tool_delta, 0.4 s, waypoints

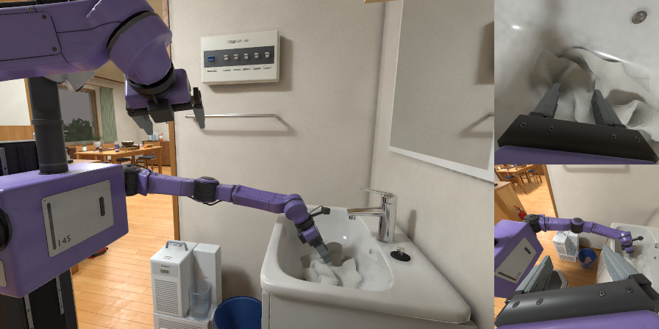R -146 -4 493, -3 50 86, 99 -13 11, 94. L 283 459 806, 56 83 -5, -9 0 -100, 60. Camera 1203, 0 16 99, 100 0 0

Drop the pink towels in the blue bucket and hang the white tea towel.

R500500500 L487500520
